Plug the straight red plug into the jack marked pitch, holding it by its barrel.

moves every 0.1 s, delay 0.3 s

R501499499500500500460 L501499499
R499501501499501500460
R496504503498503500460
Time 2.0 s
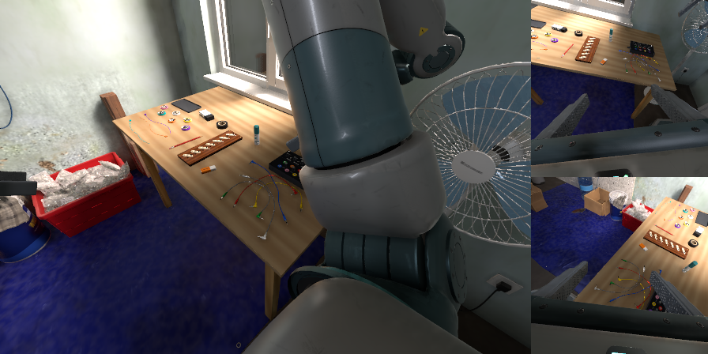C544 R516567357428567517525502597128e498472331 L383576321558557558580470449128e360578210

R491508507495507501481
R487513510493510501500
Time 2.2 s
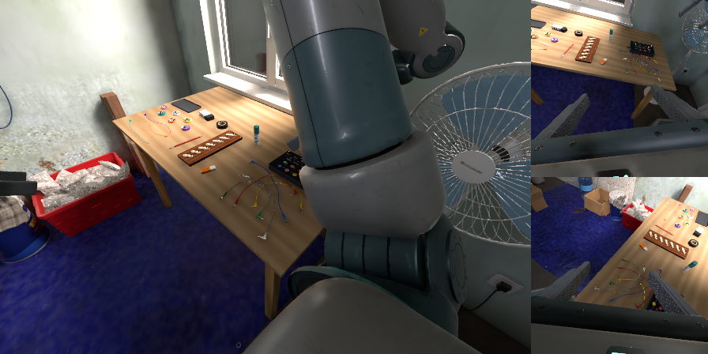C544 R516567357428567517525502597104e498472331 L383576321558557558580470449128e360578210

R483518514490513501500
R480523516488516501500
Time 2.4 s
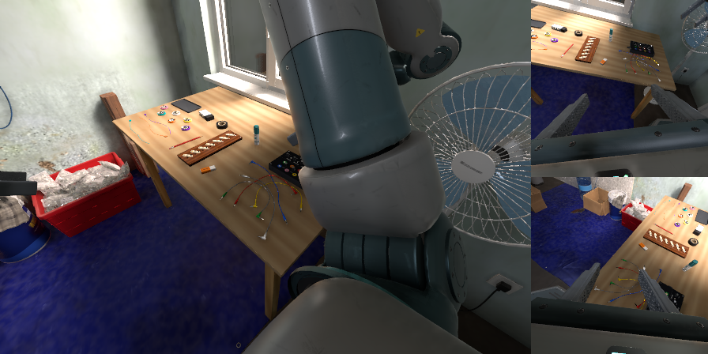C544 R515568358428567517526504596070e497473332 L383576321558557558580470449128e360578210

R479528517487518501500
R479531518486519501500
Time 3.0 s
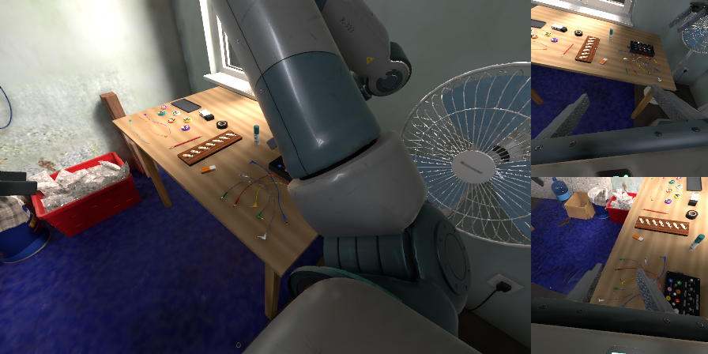C544 R505580366432571521550523583070e484484337 L383576321558557558580470449128e360578210

R482537513486520502500
R483538512486519502500
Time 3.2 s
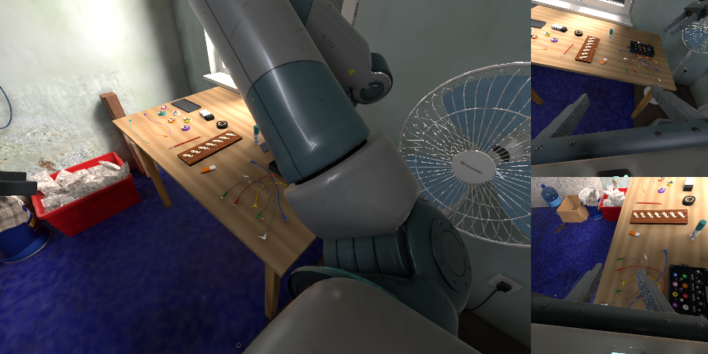C544 R501586369434572523559530575070e478490339 L383576321558557558580470449128e360578210

R484538511486519501500
R485539510486519501500
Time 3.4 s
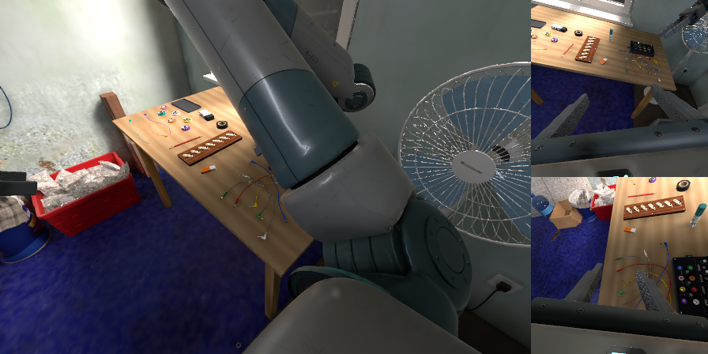C544 R498593372437574524567536565070e473495339 L383576321558557558580470449128e360578210

R485539509486519501500
R486539508486519501500
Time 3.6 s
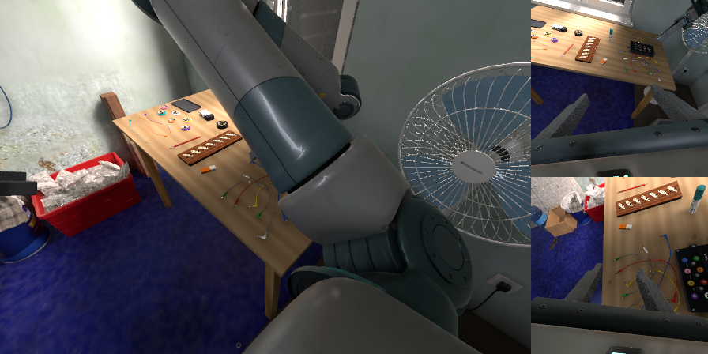C544 R495599374439575525573542554070e469500340 L383576321558557558580470449128e360578210

R487539507486519501500
R487538506486519501500
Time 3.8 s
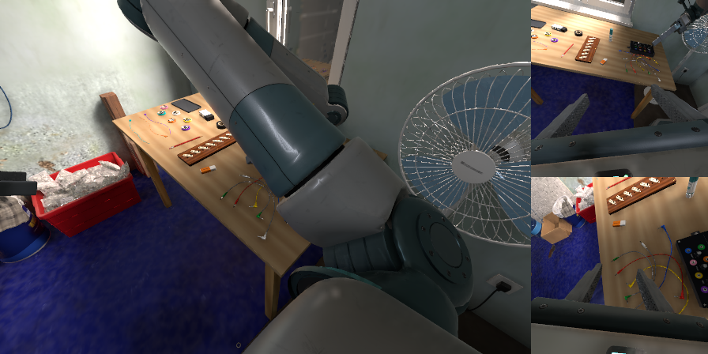C544 R492606376441577525578546541070e466505340 L383576321558557558580470449128e360578210

R488538504486519501500
R488538503486519501500
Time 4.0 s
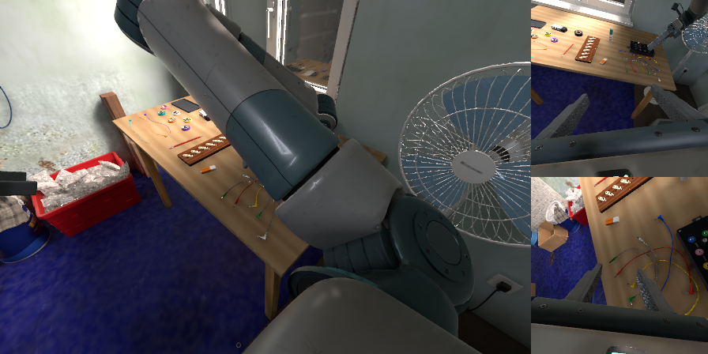C544 R490613377443579524582550529070e463510341 L383576321558557558580470449128e360578210

R489535502487518501500
R491530501489516501500
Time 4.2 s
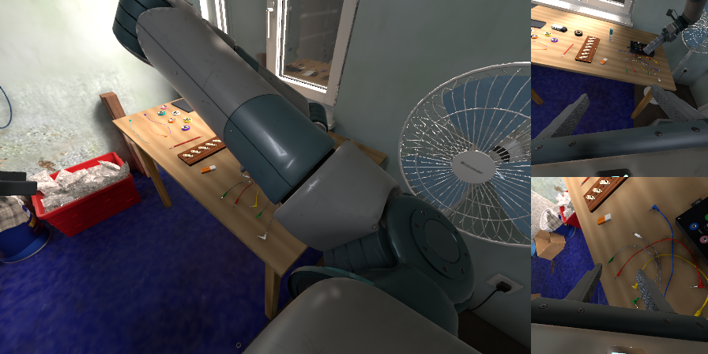C544 R488619378446580524584552515070e460514341 L383576321558557558580470449128e360578209

R493524500490514500500
R495520499492512500500
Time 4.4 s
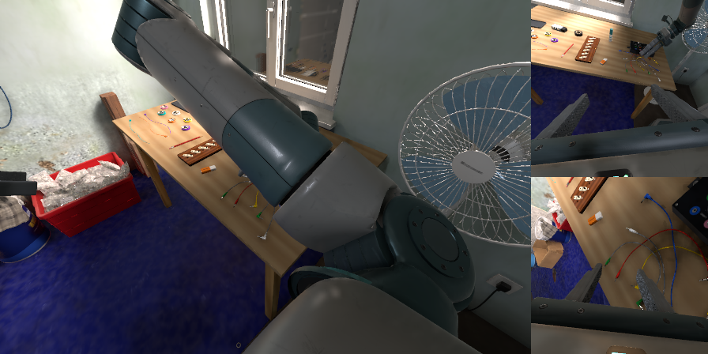C544 R485626379448582523584554501070e459517341 L383576321558557558580470449128e360578210

R496515499494509500500
R497510498496506500500
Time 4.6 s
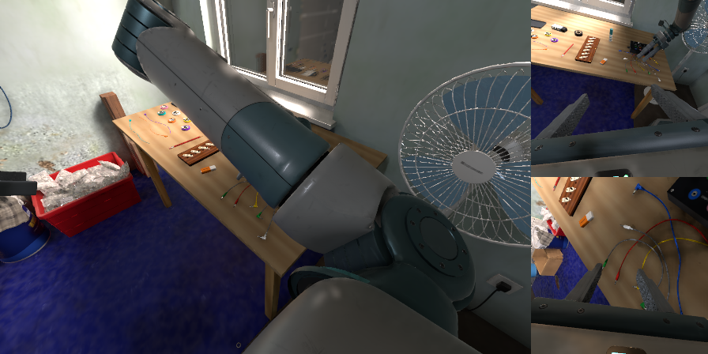C544 R484631379449583522584554490070e458520341 L383576321558557558580470449128e360578209

R498506499497504500500
hold
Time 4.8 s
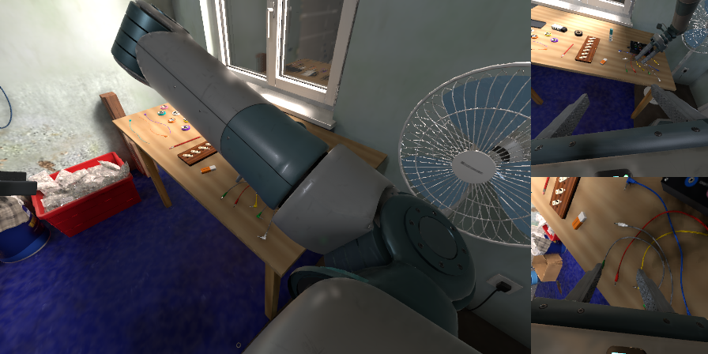C544 R483635379451584521583553481070e457522341 L383576321558557558580470449128e360578209

hold
hold
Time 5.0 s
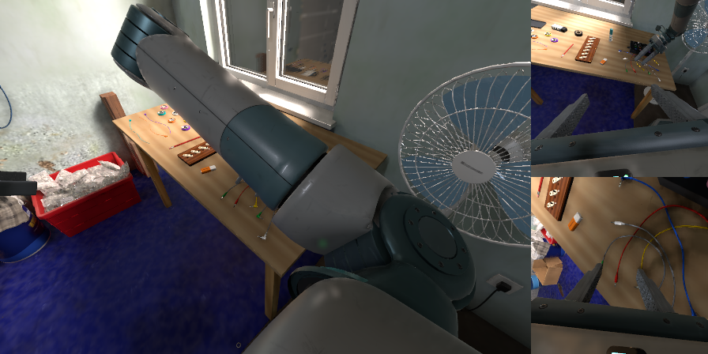C544 R482636379452585521582552478070e456523341 L383576321558557558580470449128e360578209

hold
hold
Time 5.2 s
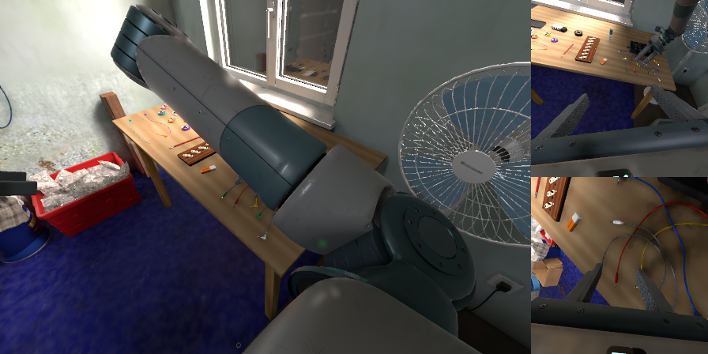C544 R482637379452585521582552476070e456523341 L383576321558557558580470449128e360578209

hold
R502498499
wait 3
R500499499500500500475
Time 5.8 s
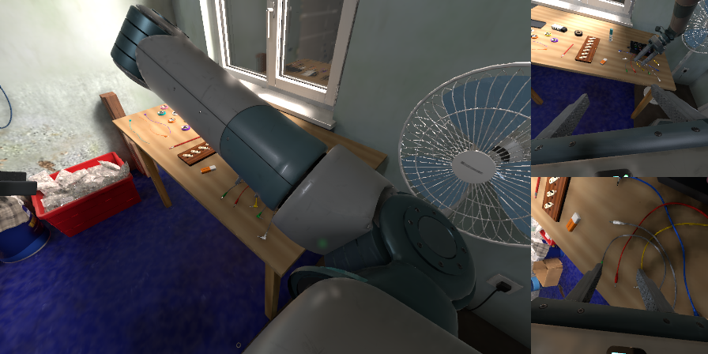C544 R482637379452585521582552476070e456523341 L383576321558557558580470449128e360578209

R497501498498499496500
R493503496495499492472
R489505495492499487500
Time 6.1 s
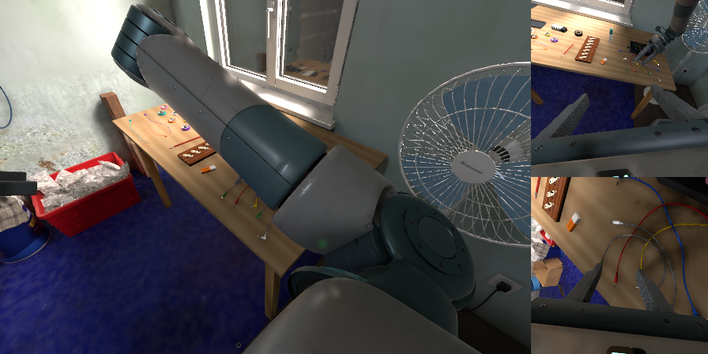C544 R482637379452585521582552476070e456523341 L383576321558557558580470449128e360578209

R487507495490499484492
R487509495489498482500
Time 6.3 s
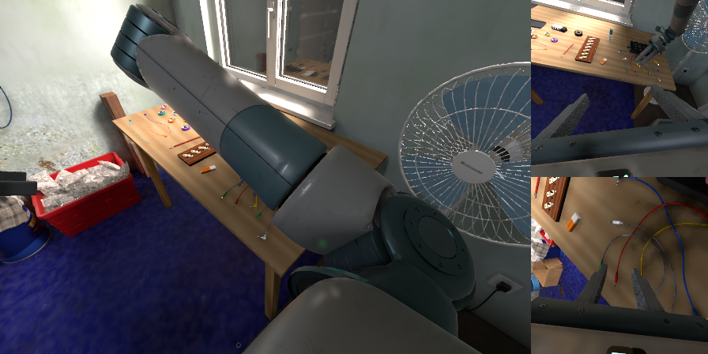C544 R482637379453586520582551476045e456523341 L383576321558557558580470449128e360578209

R488510495489498482493
R490511496489498482500
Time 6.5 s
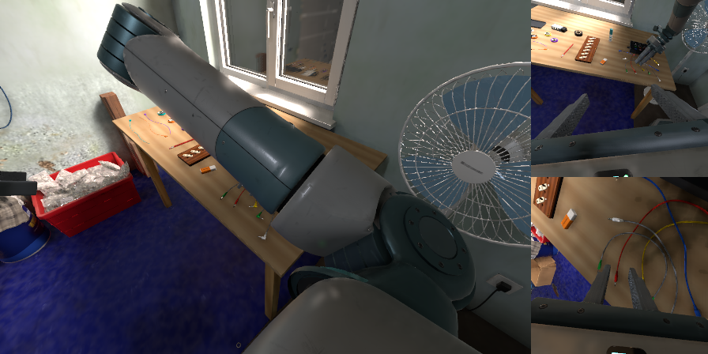C544 R480638378458589516586545474037e452522336 L383576321558557558580470449128e360578209

R492512497489498482497
R494512498490499483500
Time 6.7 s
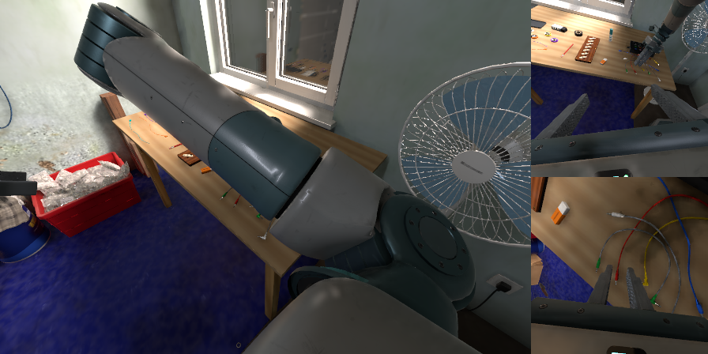C544 R478639377467594510590534472029e449522330 L383576321558557558580470449128e360578210

R496512498492499485500
R498512499494499490500
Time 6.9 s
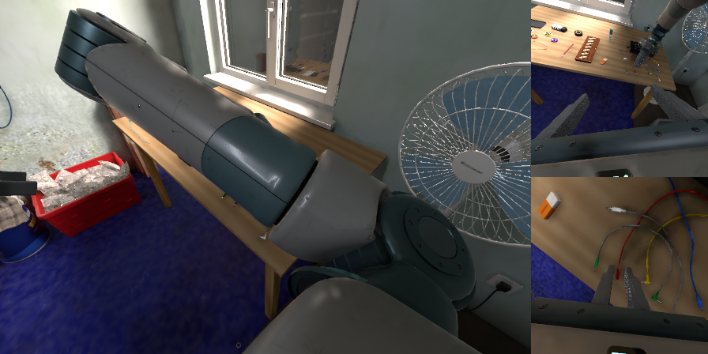C544 R476641376477597503593523472022e445524326 L383576321558557558580470449128e360578210

R499511499497499494500
R500508499
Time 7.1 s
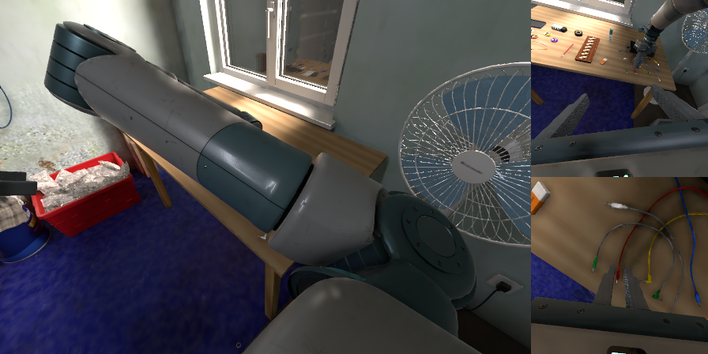C544 R475644376488599497595511472019e442527323 L383576321558557558580470449128e360578210

R500506499
R501503499500500500500
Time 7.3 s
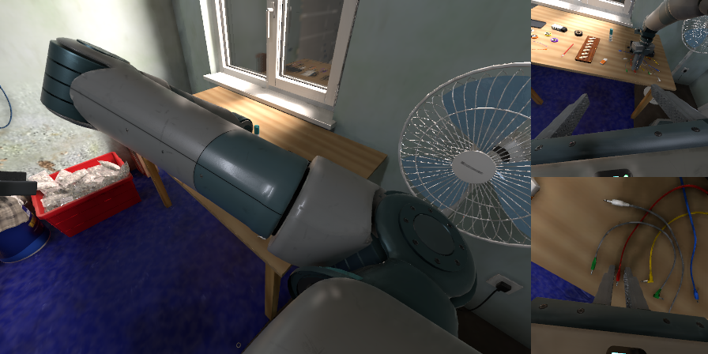C544 R474646376495600493596503472019e441530321 L383576321558557558580470449128e360578210

hold
hold
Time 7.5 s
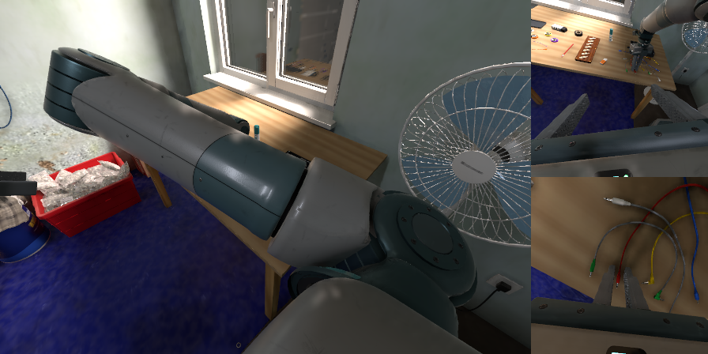C544 R474648376497600492596500472019e440532321 L383576321558557558580470449128e360578209

R501499500
R501498500
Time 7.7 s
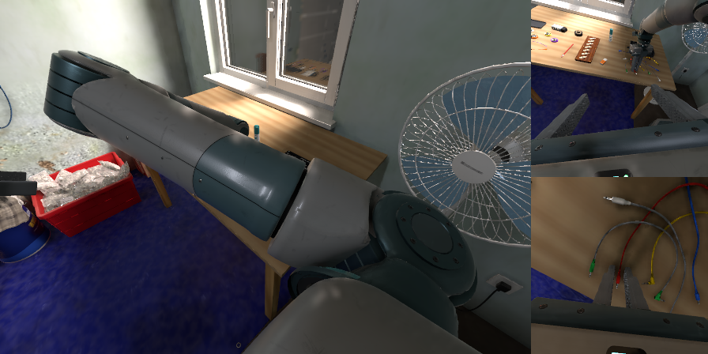C544 R474648376498600492596500472019e440533321 L383576321558557558580470449128e360578210

hold
R501498501
R501500500
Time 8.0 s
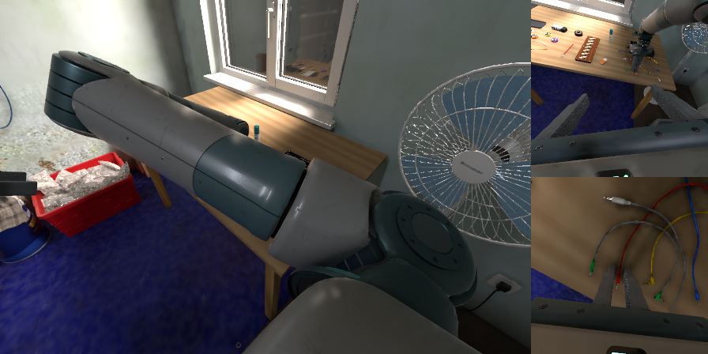C544 R474648376498600492596500472019e440533321 L383576321558557558580470449128e360578210

hold
R500501500
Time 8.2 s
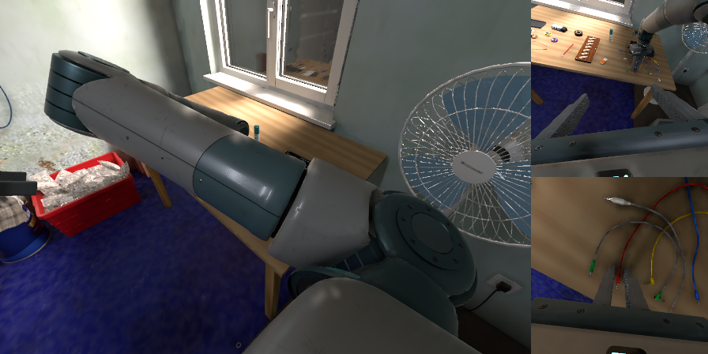C544 R474648376498600492596500472019e440533321 L383576321558557558580470449128e360578209

hold
R500500500500500500481
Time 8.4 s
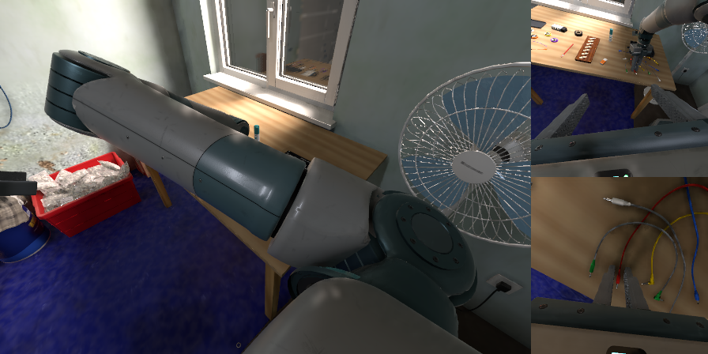C544 R474648376498600492596500472019e440533321 L383576321558557558580470449128e360578210

hold
hold
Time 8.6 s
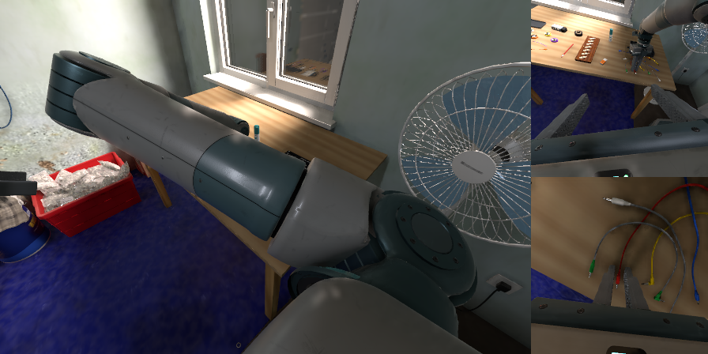C544 R474648376498600492596500472019e440533321 L383576321558557558580470449128e360578210

hold
R499499496
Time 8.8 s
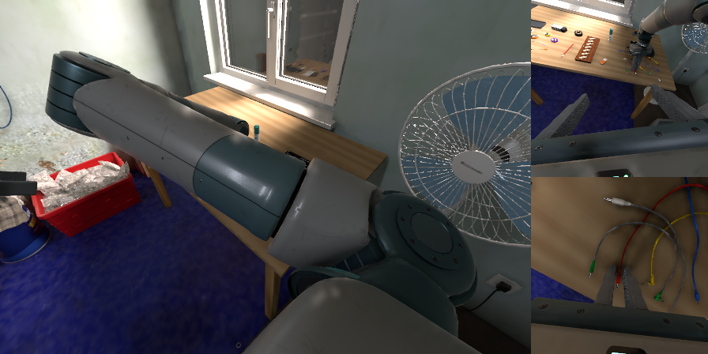C544 R474648376498600492596500472017e440533321 L383576321558557558580470449128e360578210

R496496491
R490491482499500501500
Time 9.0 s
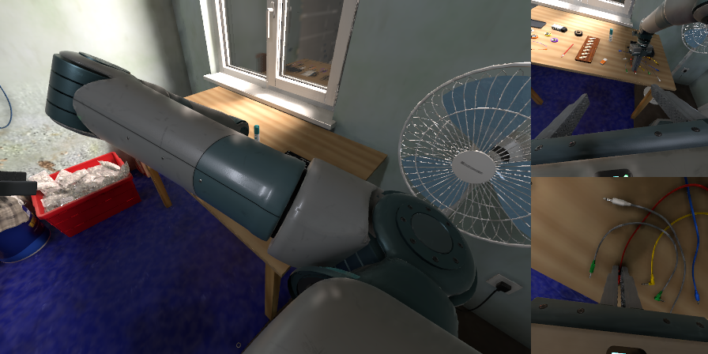C544 R474648376498600492596500472006e440533321 L383576321558557558580470449128e360578210

R485486473499499504500e495485480
R478484462497497507500e496479477
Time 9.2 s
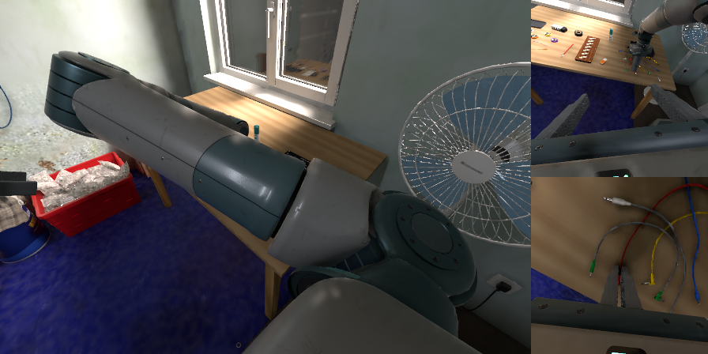C544 R474648376498600492596500472006e440533321 L383576321558557558580470449128e360578210

R472485452496494511500e497476476
R472483451496493514500
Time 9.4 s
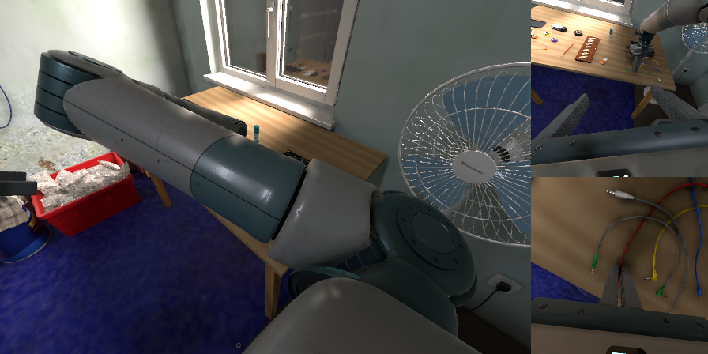C544 R472646373497600491596500472006e439532318 L383576321558557558580470449128e360578209

R480478459497492515500
R497474480501493513500
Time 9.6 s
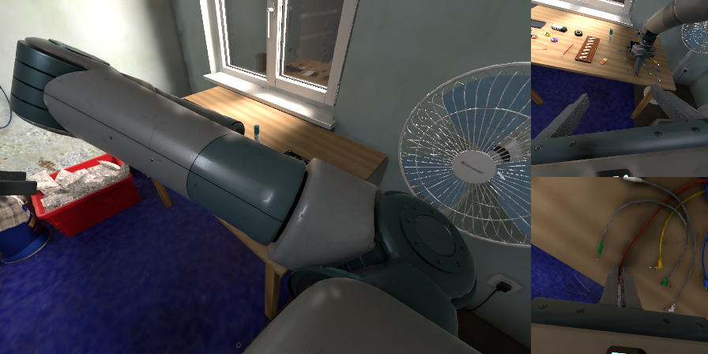C544 R468644366493599490596504474006e438528314 L383576321558557558580470449128e360578210

R518472507505495509500
R534474529510499504500
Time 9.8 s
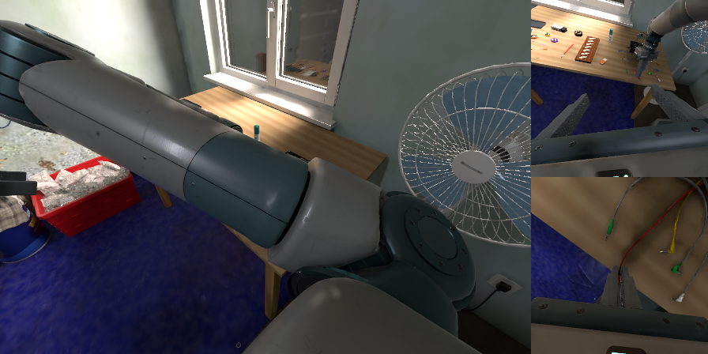C544 R464642360488599488597509477006e438524310 L383576321558557558580470449128e360578210

R543478540514502500500
R544483541517504497500
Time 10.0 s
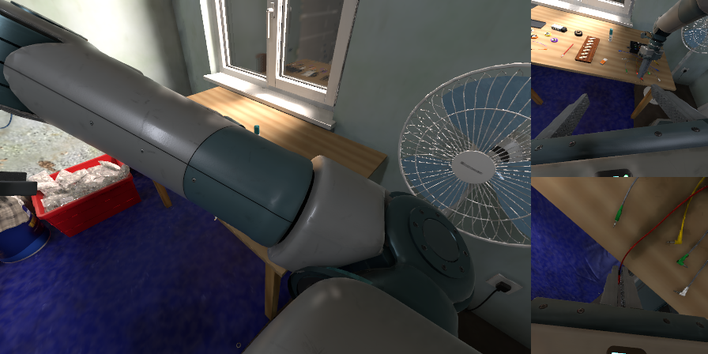C544 R463637355479597488597519482006e439519308 L383576321558557558580470449128e360578210

R540486537520505495500
R536489533521505494500
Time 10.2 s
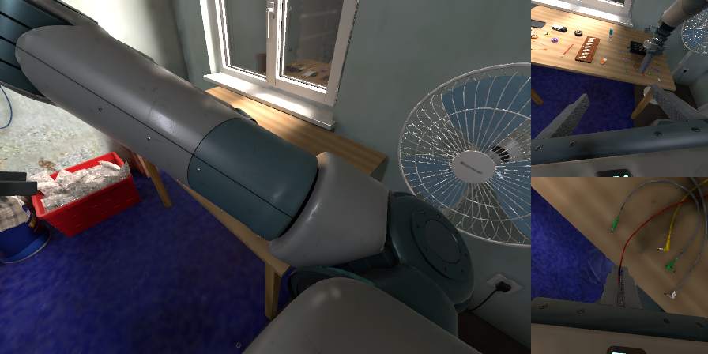C544 R469633360476597493596522484006e441516312 L383576321558557558580470449128e360578210

R533491530522505493500
R531492528522506492500
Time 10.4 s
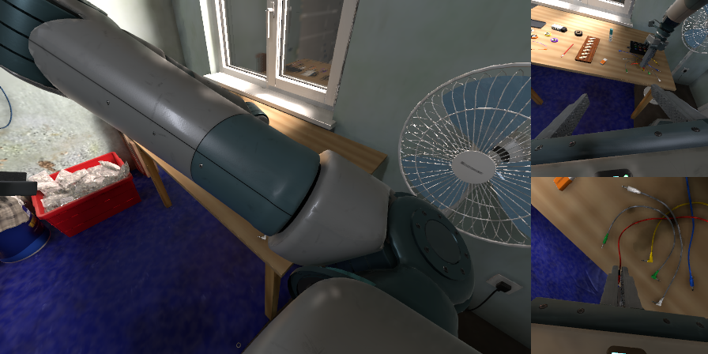C544 R476630367478597503596523484006e443515315 L383576321558557558580470449128e360578209

R530492527522506492500
R529492526522505492500e486524488
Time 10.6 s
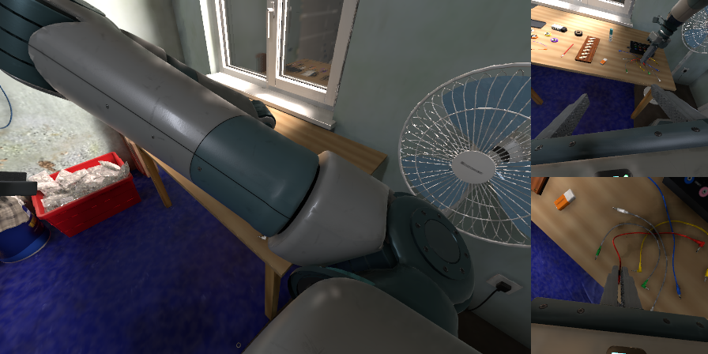C544 R481628373481597516596522484006e443515315 L383576321558557558580470449128e360578210

R528493526522505492500e489523492
R528494525522505492500e490528494
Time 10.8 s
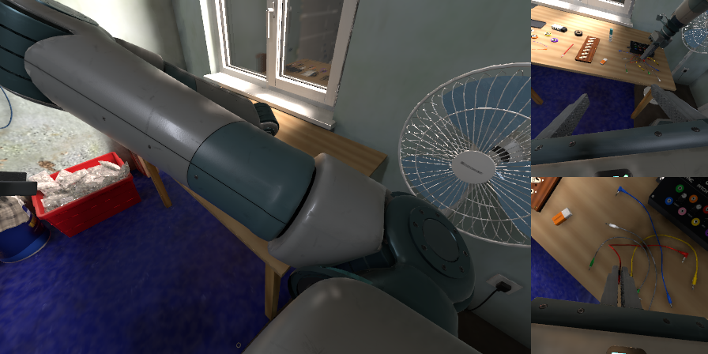C544 R485627377484595525597520484006e441518313 L383576321558557558580470449128e360578210

R527494525522505493500e487535494
R527494524522504492500e488540495
